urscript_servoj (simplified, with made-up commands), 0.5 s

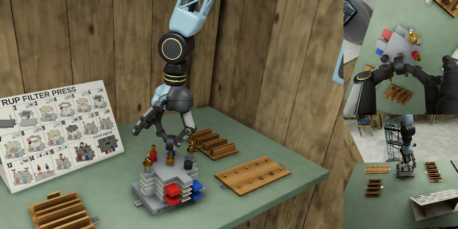R joints -31 61 10 102 -26 20 10, 561 396 1055, 0 0 -100, 63 77 0, 18, tips 0 -24 174, 30 110 169, 0 17 174, -30 109 169. Torso joints 904. Base. Camera -208 553 1481, 90 -18 -40, -17 -98 6
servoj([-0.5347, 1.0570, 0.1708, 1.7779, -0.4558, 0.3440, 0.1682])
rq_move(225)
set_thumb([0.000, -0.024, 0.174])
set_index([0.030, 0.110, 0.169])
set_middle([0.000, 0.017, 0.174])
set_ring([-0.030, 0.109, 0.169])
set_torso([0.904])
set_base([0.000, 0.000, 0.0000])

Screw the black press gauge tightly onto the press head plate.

servoj([-0.5761, 1.0510, 0.1172, 1.7814, -0.3256, 0.3258, 0.3603])
rq_move(251)
set_thumb([0.000, -0.002, 0.165])
set_index([0.030, 0.100, 0.174])
set_middle([0.000, -0.015, 0.159])
set_ring([-0.030, 0.108, 0.170])
set_base([0.000, 0.000, -0.0001])
